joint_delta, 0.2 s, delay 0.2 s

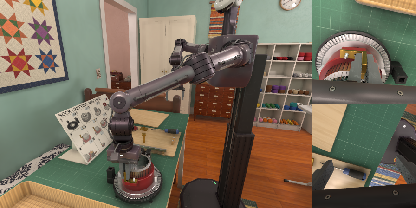R joints 110 49 -124 135 -67 -4 -109, 324 -181 217, 0 1 -100, -98 -17 0, 110. L joints 80 45 -112 37 -66 18 -10, 553 512 118, 0 0 -100, 99 -14 0, 8. Torso joints 905. Base. Camera 422 987 560, 4 -95 -32, -100 -4 0

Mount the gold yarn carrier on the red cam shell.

L499500500500501500500524 B500500500
